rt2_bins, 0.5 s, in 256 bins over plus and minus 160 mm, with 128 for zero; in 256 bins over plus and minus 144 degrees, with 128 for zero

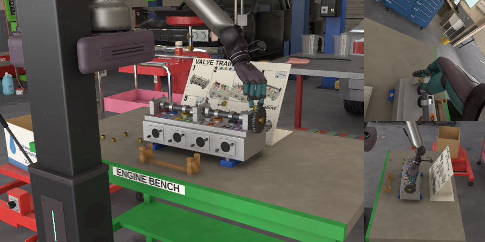R 463 -223 175, 0 0 -100, -45 -89 0, 5, tips 12 32 124, 17 60 126, 7 45 63, -10 43 56, -22 41 51. Base. Camera -735 -826 499, 77 57 -27, 59 -81 -3

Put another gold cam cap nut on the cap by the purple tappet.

0 128 129 129 128 128 128 211 130 123 128 127 137 128 127 127 136 128 127 133 128 127 133 128 128 128
